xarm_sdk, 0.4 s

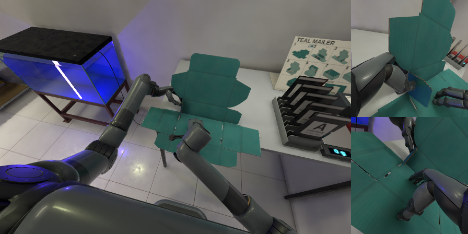R 465 20 794, 7 -1 -100, 99 7 7, 96, tips 18 -9 122, 29 106 123, 6 107 125, -18 107 121. L 618 104 848, -30 -78 -55, -94 35 2, 30, tips 17 -28 122, 26 -72 124, 6 -78 124, -15 -79 121. Base. Camera 119 17 1369, 60 14 -79, 23 -97 0
right.set_servo_cartesian([465.4, 19.7, 794.3, 176.0, 0.7, 94.2])
right.set_gripper_position(850)
right.move_thumb(17.8, -8.7, 122.0)
right.move_index(29.1, 105.9, 123.1)
right.move_middle(5.6, 106.9, 124.9)
right.move_ring(-18.0, 106.9, 121.0)
left.set_servo_cartesian([618.1, 104.1, 847.9, 178.3, -56.7, -108.8])
left.set_gripper_position(266)
left.move_thumb(17.0, -28.2, 121.6)
left.move_index(25.8, -71.8, 123.7)
left.move_middle(5.6, -77.7, 124.0)
left.move_ring(-15.4, -78.6, 121.0)
base.move(0.0, 0.0, 0.0)

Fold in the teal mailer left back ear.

right.set_servo_cartesian([462.0, 18.4, 775.6, 179.5, 0.8, 94.4])
right.set_gripper_position(739)
right.move_thumb(17.8, -7.8, 122.3)
right.move_index(29.2, 105.9, 123.1)
right.move_middle(5.6, 92.7, 128.1)
right.move_ring(-18.0, 106.8, 121.1)
left.set_servo_cartesian([592.6, 87.0, 834.3, 172.4, -63.9, -96.4])
left.set_gripper_position(281)
left.move_thumb(16.7, -26.6, 123.3)
left.move_index(25.4, -70.2, 124.4)
left.move_middle(5.6, -75.9, 124.5)
left.move_ring(-14.2, -69.8, 121.0)
